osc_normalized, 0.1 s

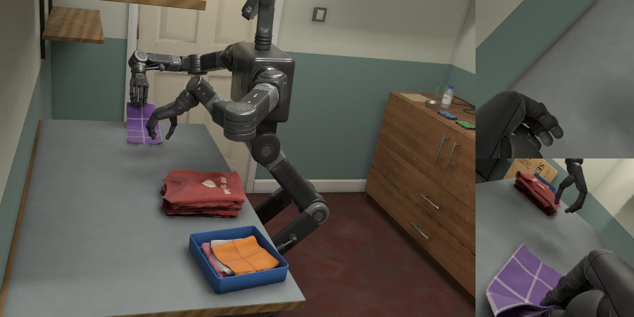R 424 -232 92, -1 33 -94, -2 94 33, 0, tips 14 39 126, 22 51 126, 3 50 126, -13 47 122, -27 49 110. L 387 166 118, 7 -1 -100, -98 17 -7, 31, tips 15 -24 124, 21 -69 125, 4 -69 125, -13 -70 122, -28 -72 109. Base. Camera 593 1815 784, -26 -88 -40, -96 23 13

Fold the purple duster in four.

[-0.002, 0.034, 0.019, -0.071, -0.003, 0.000, 1.00, 0.000, 0.000, 0.000, 0.000, 0.000, 0.000, 0.000, 0.000, 0.000, 0.000, 0.000, 0.000, 0.000, 0.000, 0.000, 0.000, 0.000, 0.000, 0.000, 0.000, 0.000, 0.36, 0.000, 0.000, 0.000, 0.000, 0.000, 0.000, 0.000, 0.000, 0.000, 0.000, 0.000, 0.000, 0.000, 0.000, 0.000, 0.000, 0.000, 0.000]
